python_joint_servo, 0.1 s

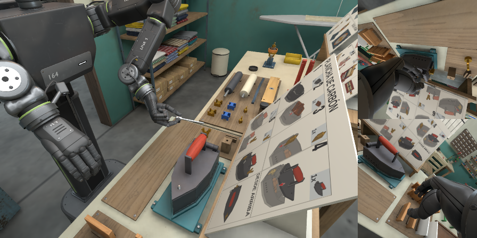R joints 121 70 -123 133 -121 65 -109, 456 -246 206, 0 0 -100, 100 0 0, 39, tips 13 13 104, 18 65 106, 4 65 106, -11 65 102, -23 67 92. L joints 109 15 -134 122 22 -67 7, 520 46 154, 92 33 -19, -12 74 67, 5, tips 13 -31 104, 21 -50 106, 5 -46 105, -9 -36 47, -18 -35 43. Torso joints 725. Base. Camera 773 -391 533, -39 69 -61, 88 47 -4
right.servo_j([2.107, 1.225, -2.146, 2.329, -2.105, 1.133, -1.902])
right.gripper.move(0.039)
right.move_thumb(0.013, 0.013, 0.104)
right.move_index(0.018, 0.065, 0.106)
right.move_middle(0.004, 0.065, 0.106)
right.move_ring(-0.011, 0.065, 0.102)
right.move_little(-0.023, 0.067, 0.092)
left.servo_j([1.911, 0.259, -2.340, 2.135, 0.382, -1.175, 0.121])
left.gripper.move(0.005)
left.move_thumb(0.013, -0.031, 0.104)
left.move_index(0.021, -0.050, 0.106)
left.move_middle(0.005, -0.046, 0.105)
left.move_ring(-0.009, -0.036, 0.047)
left.move_little(-0.018, -0.035, 0.043)
torso.move(0.725)
base.move(0.000, 0.000, 0.000)

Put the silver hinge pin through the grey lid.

right.servo_j([2.107, 1.223, -2.146, 2.329, -2.105, 1.134, -1.900])
right.gripper.move(0.040)
left.servo_j([1.861, 0.209, -2.397, 2.185, 0.264, -1.230, -0.089])
left.gripper.move(0.000)
left.move_thumb(0.014, -0.042, 0.101)
left.move_index(0.019, -0.041, 0.102)
left.move_middle(0.005, -0.043, 0.103)
